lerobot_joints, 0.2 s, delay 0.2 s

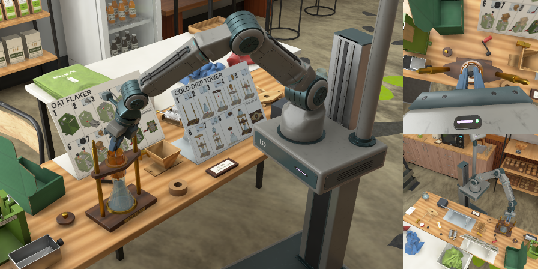R joints -8 43 -30 88 1 36 51, 663 -199 259, 20 -38 -90, -89 -45 -1, 12. Torso joints 609. Base. Camera 1141 1081 1119, -45 -72 -52, -85 53 0
{"j1.pos": -7.9, "j2.pos": 43.1, "j3.pos": -29.5, "j4.pos": 88.5, "j5.pos": 0.7, "j6.pos": 35.8, "j7.pos": 50.9, "grip.pos": 11, "t1.pos": 608.6, "forward.pos": 0.0, "left.pos": 0.0, "turn_left.pos": 0.0}

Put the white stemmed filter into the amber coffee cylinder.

{"j1.pos": -7.7, "j2.pos": 43.9, "j3.pos": -29.3, "j4.pos": 88.9, "j5.pos": 0.9, "j6.pos": 34.6, "j7.pos": 51.0, "grip.pos": 0, "t1.pos": 608.6, "forward.pos": 0.1, "left.pos": 0.0, "turn_left.pos": 0.0}
